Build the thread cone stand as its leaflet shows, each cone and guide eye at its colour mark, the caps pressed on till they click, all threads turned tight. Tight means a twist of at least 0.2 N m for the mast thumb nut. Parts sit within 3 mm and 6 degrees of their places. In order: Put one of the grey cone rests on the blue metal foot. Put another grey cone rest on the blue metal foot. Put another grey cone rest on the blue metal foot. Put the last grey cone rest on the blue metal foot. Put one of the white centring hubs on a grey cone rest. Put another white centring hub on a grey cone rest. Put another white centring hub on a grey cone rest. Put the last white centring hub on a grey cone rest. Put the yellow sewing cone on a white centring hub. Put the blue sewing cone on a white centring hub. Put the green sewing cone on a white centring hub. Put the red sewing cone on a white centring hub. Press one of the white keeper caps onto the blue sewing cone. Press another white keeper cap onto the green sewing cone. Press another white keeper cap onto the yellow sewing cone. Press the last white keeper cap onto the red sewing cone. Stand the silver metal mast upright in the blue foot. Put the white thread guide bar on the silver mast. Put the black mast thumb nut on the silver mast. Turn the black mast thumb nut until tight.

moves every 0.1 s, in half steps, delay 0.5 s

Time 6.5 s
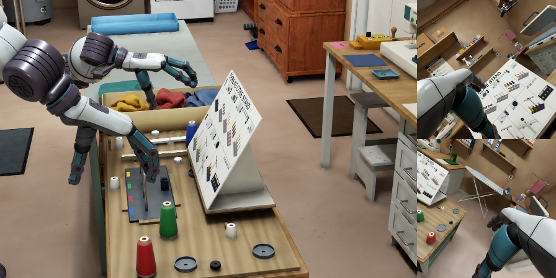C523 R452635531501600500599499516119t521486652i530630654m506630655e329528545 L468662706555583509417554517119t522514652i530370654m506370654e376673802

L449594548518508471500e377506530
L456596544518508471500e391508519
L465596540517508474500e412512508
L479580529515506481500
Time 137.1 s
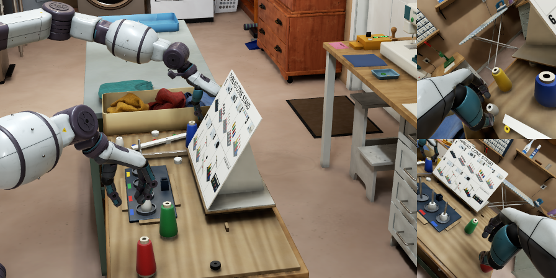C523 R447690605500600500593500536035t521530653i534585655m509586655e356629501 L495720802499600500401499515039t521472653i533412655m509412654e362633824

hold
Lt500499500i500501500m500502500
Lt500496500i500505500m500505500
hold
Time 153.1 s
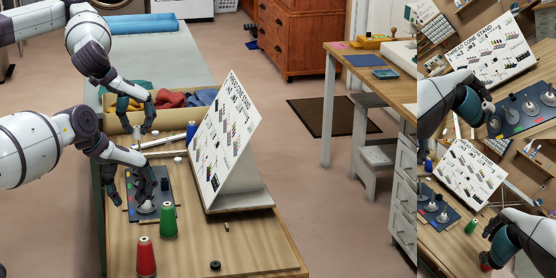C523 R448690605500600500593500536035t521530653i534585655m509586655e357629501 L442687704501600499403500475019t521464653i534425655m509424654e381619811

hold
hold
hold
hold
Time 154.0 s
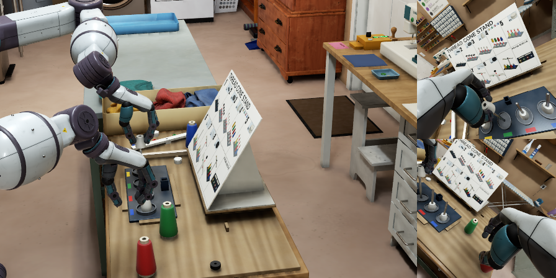C523 R448690605500600500593500536035t521530653i534585655m509586655e356629501 L444691697501600500407501464019t521464653i534425655m509424654e393621799

L500514500
L500516500
L500516500
L500514500
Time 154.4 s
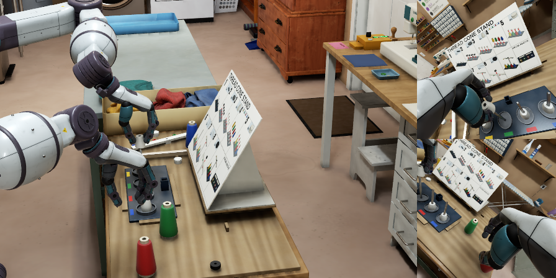C523 R448690605500600500593500536035t521530653i534585655m509586655e356629501 L444692698501600500407501464019t521464653i534425655m509424654e393622800

L500508500
hold
L500500500
hold
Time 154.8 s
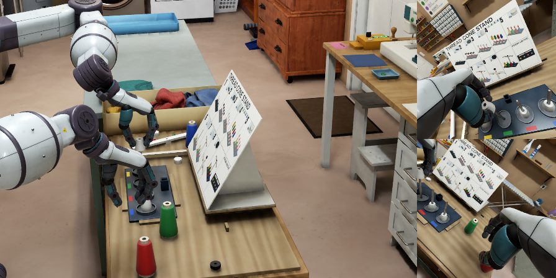C523 R448690605500600500593500536035t521530653i534585655m509586655e356629501 L444695698500600500407501464019t521464653i534425655m509424654e393623800

L500502500
L500516497e503504495
L500534497e505512494
L500556497e505526494
L499572498e503540495
L500578500e502544496
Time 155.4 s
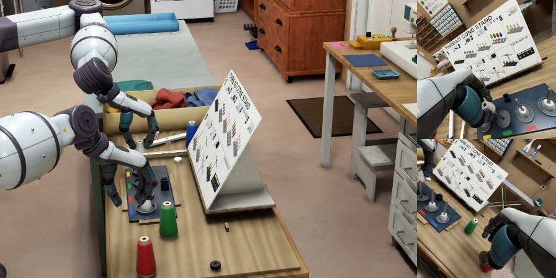C523 R448690605500600500593500536035t521530653i534585655m509586655e356629501 L444696698501600500407501464019t521464653i534425655m509424654e393625800

L499576498e502544496
L499562498e502536493
L499546498e500526497
L499532498e500518497
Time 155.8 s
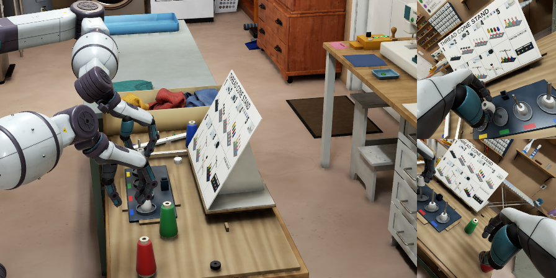C523 R447690605500600500593500536035t521530653i534585655m509586655e356629501 L444705698500600500407501464019t521464653i534425655m509424654e394627799

L500522500
L500510500
Lt502491498i499505498m500504498
Lt501497499i500502499m500501499
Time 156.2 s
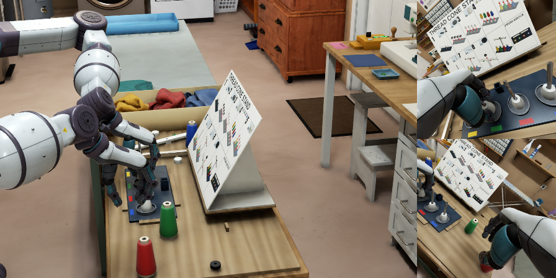C523 R448690605500600500593500536035t521530653i534585655m509586655e356629501 L444719698500600500407501464019t521464653i534425655m509424654e394636797

L499500498t500501500i500499500m500499500
hold
Lt500501500i500499500m500499500
Lt500501500i500499500m500499500
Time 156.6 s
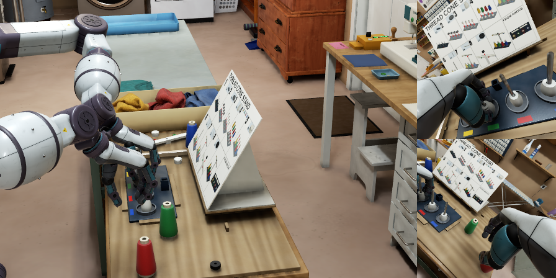C523 R448690605500600500593500536035t521530653i534585655m509586655e356629501 L444723698501600500407501464019t521464653i534425655m509423654e394639797

Lt500503500i500497500m500497500
Lt500506500i499492500m500492500
hold
Lt501502500m500496500
hold
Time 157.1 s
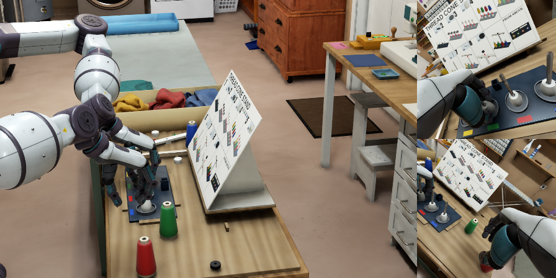C523 R448690605500600500593500536035t521530653i534585655m509586655e356629501 L444723698501600500407501464022t521465653i534423655m509422654e394639797

hold
Lt500499500
hold
hold
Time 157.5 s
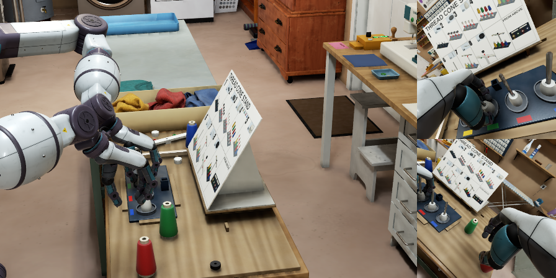C523 R448690605500600500593500536035t521530653i534585655m509586655e356629501 L443723697501600500407501464034t521470653i534416655m509415654e394639797

L501472502
L501440502t500502500i500498500m500498500e498466507
L500412500t500505500i500495500m500495500e497448510
L499402498e498442507
L500398500e496440508
L502404503e493446508
L508428519500498503500e484460518
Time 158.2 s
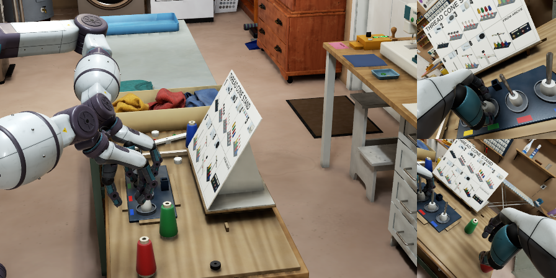C523 R448690605500600500593500536035t521530653i534585655m509586655e356629501 L444721698501600500407501464034t521469653i534415655m509414654e394638797

L519448541e471470531
L532468567e454482546
L541474588e442486553
L545486597e438492554
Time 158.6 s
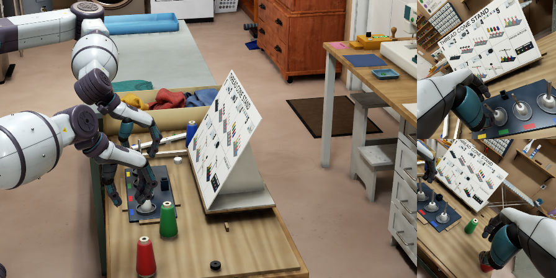C523 R447690605500600500593500536035t521530653i534585655m509586655e356629501 L444701698501600500407501464044t521474653i534410655m509410654e393627799

L549492596e440498550
L551498595e445502543
L555502594502502499500e451506535
L555506594502504499500e453506534
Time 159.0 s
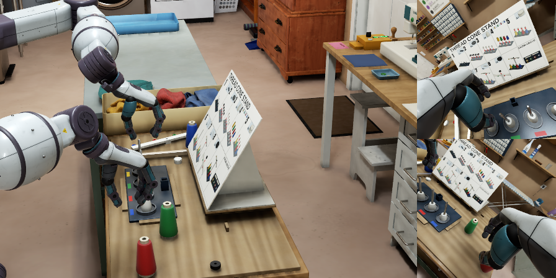C523 R448690605500600500593500536035t521530653i534585655m509586655e356629501 L447689706500600500407500463044t521474653i534410655m509410654e387620805

L559504591500508497500e458504528
L557510590499510498500e463508524
L562508589499512498500e471506518
L565512586499512498500e480510513
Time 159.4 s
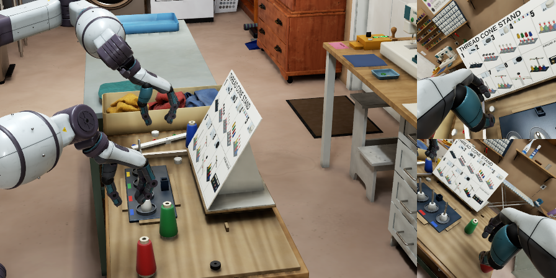C523 R447690605500600500593500536035t521530653i534585655m509586655e356629501 L458687726499600500407499463044t521474653i534410655m509410654e375619816

L567514582500512497500e488508507
L568518581502512499500e498510501
L572516579500512497500e509508495
L572530573500512500500e518518491
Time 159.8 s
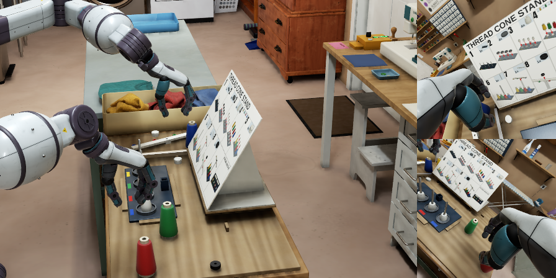C523 R447690605500600500593500536035t521530653i534585655m509586655e356629501 L470689745499600500405499468044t521474653i534410655m509410654e367620821

L577522569500512497500e526514485
L574528559500510497500e534514479
L565532548500508497500e536518477
L544530527499506498500e525516483
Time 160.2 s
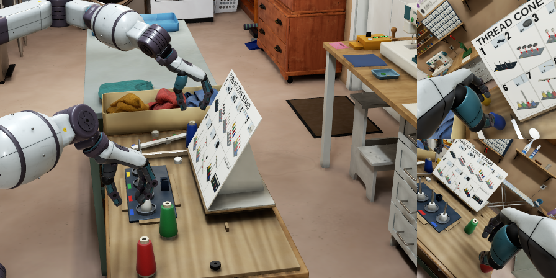C523 R448689605501600500593500536035t521530653i534585655m509586655e356629501 L484691763499600500403499477044t521474653i534410655m509409654e364621823

L520524510
L504512499500502497500
hold
hold
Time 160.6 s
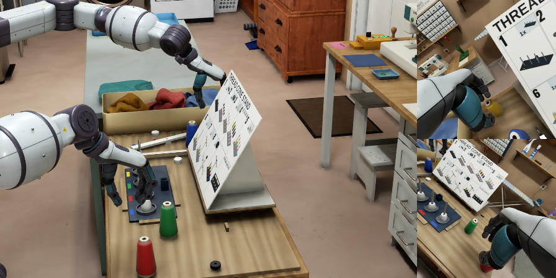C523 R448690605500600500593500536035t521530653i534585655m509586655e356629501 L500697778499600500401499485044t521474653i534410655m509409654e369624820

L502500499
hold
hold
L502512496
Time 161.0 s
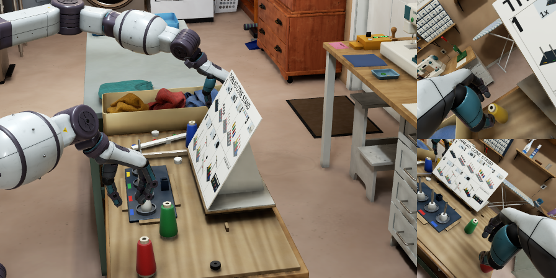C523 R448690605500600500593500536035t521530653i534585655m509586655e356629501 L505702781499600499401499488044t521474653i534410655m509409654e373627817

L501524494
L501538494
L500542497502500499500
L500538500
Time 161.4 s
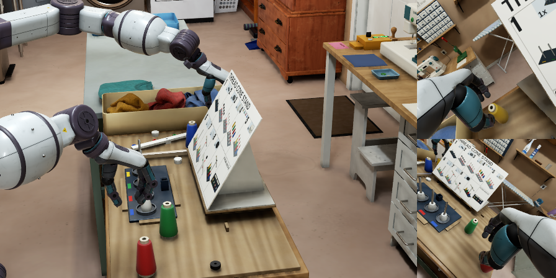C523 R448690605500600500593500536035t521530653i534585655m509586655e356629501 L505702781500600500401500489044t521474653i534410655m509409654e373627818

L500524500
L500510500
hold
hold
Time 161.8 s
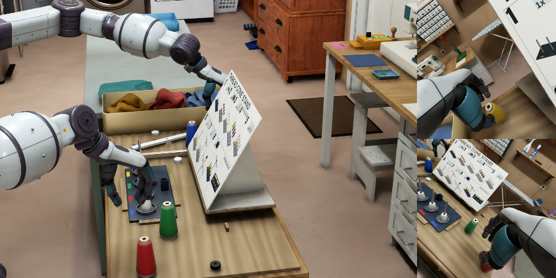C523 R447690605500600500593500536035t521530653i534585655m509586655e356629501 L506706780500600500401500489044t521474653i534410655m509409654e374629817

Lt500496500i500505500m500504500
Lt500494500i500506500m500505500
Li500507499m500505500
Lt500496500i500507499m500505500
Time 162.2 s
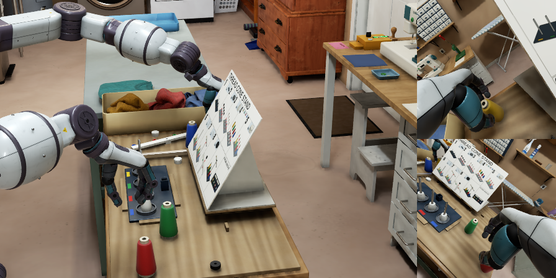C523 R448690605500600500593500536035t521530653i534585655m509586655e356629501 L506712780500600500401500489044t521474653i534410655m509409654e374632816

Lt500497500i500506500m500505500
Lt500497500i500501500m500505500
Lt500501500m500501500
Lt500494499i499503499m500502499
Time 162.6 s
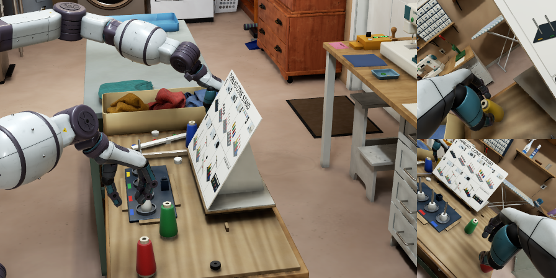C523 R448690605500600500593500536035t521530653i534585655m509586655e356629501 L506712780500600500401500489036t521470653i534414655m509413654e374632816

Lt501487497i499506499m500505498
hold
Li500507498m499506498
Lm499507498
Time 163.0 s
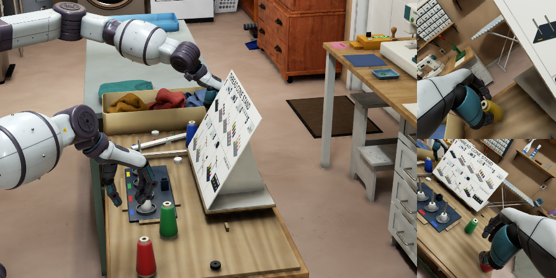C523 R448690605500600500593500536035t521530653i534585655m509586655e356629501 L506712780500600500401500489030t521469653i534418655m509418655e374632816

Li499507498
hold
hold
L499472498e495482504
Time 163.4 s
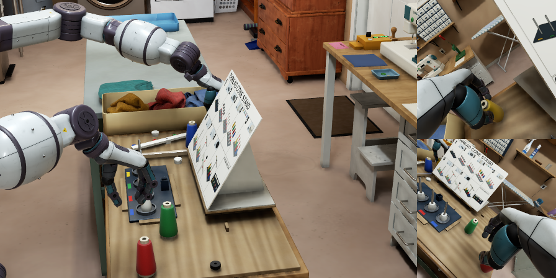C523 R448690605500600500593500536035t521530653i534585655m509586655e356629501 L506712780500600500401500489028t522467653i533419655m509418655e374632816

L495442494e491468507
L482416481t500487497e484462512
L465412469t500488497e475464517
L452414454t500487497e469462519
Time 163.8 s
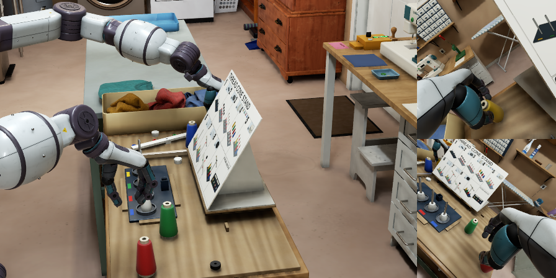C523 R448690605500600500593500536035t521530653i534585655m509586655e356629501 L506712780500600500401500489028t522467653i534420654m508418654e374632816

L444422445t501485496i499507498m500507497e472466517
L436436438t501484496i499508498m500508497e474474515
L433446433t501483496e477478513
L429452431e479478512
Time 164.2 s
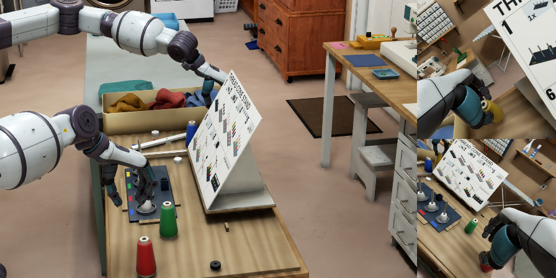C523 R448690605500600500593500536035t521530653i534585655m509586655e356629501 L503699778500600500401500489028t522467653i534420654m508418655e372627818

Re500496500 L426456428e482478509
L425464427e485482507
L427464425e490478503
L422478426498500504500e492488503
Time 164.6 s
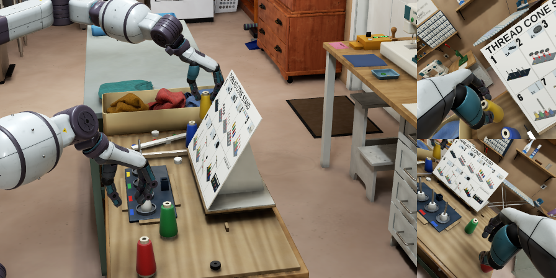C523 R447690605500600500593500536035t521530653i534585655m509586655e356629501 L491684766501600501401501488027t521467653i534420654m509418654e366620822

L424474425e499484498
L421484422e505488496
L423484421e511484491
L421494422e515488490
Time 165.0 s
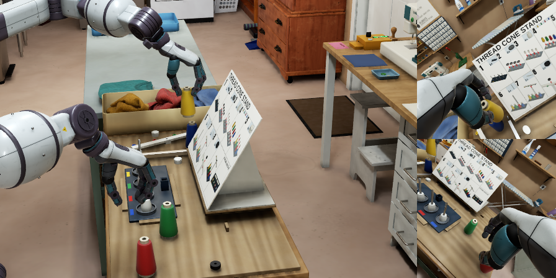C523 R447690605500600500593500536035t521530653i534585655m509586655e356629501 L475675751501600501401501488027t522466653i534420654m509418654e361615824

L423502423e520492490
L431518432e526500485
L448522447e525504486
L469528466e518508491
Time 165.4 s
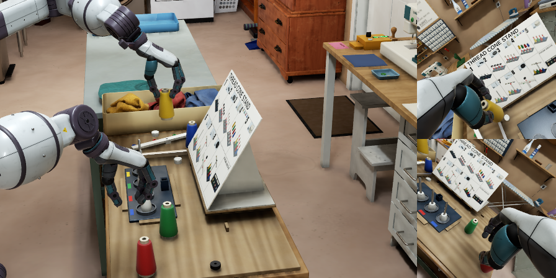C523 R448690605500600500593500536035t521530653i534585655m509586655e356629501 L459671736501600500401501488027t522466653i534420654m509418654e360613824

L483532485e509512498
L498516497
hold
hold
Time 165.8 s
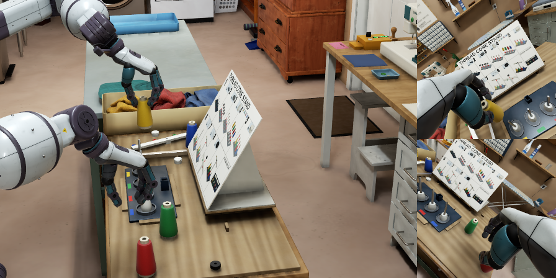C523 R448690605500600500593500536035t521530653i534585655m509586655e356629501 L444671721501600500401501488027t522466653i534420654m509418654e364611822

hold
hold
hold
hold
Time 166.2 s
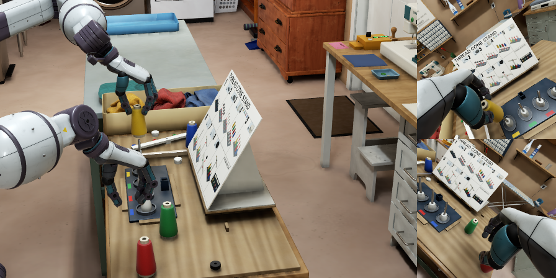C523 R448690605500600500593500536035t521530653i534585655m509586655e356629501 L441677718500600500401500488027t522466653i534420654m509418654e367613821

L499500498
L499502496
L500508497
L500512500
L500516500
L500516500
L500516500
L500514500
